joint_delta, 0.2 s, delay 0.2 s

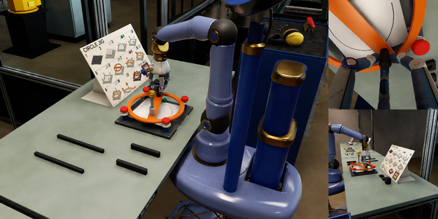R joints 22 -5 -1 116 0 68 31, 360 -125 88, 1 0 -100, 59 -81 1, 15, tips 0 -15 146, 15 13 147, -9 8 145. Torso joints 376. Base. Camera -182 974 747, 36 -77 -53, -90 -43 0

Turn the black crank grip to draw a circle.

R527429502569498511715485t500511495i490480492m503500499 B500500500
